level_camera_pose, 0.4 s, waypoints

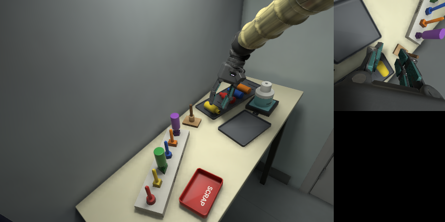R 144 489 633, -40 89 -23, -91 -36 19, 43. Camera 1397, -8 63 77, 99 13 0
R536622408460589477409464519043

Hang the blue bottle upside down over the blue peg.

R552624428477597493405476479043
